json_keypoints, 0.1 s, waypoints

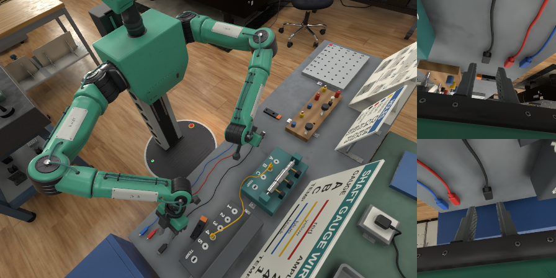R 606 -457 885, 2 -62 -79, 100 1 2, 32. L 599 86 885, -1 62 -78, -100 -2 0, 32. Base. Camera 903 -407 1726, -45 34 -82, 73 67 -11
{"right": {"points": [603.4, -382.5, 979.0, 580.1, -456.9, 884.1, 632.1, -456.4, 885.2]}, "left": {"points": [600.6, 11.1, 978.9, 573.3, 85.4, 885.1, 625.3, 86.6, 885.3]}, "base": [0.0, 0.0, 0.000]}

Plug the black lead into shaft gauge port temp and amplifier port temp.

{"right": {"points": [602.7, -389.9, 974.2, 579.8, -464.0, 879.0, 631.8, -463.6, 880.4]}, "left": {"points": [600.9, 18.2, 974.0, 573.6, 92.4, 880.1, 625.5, 93.6, 880.3]}}
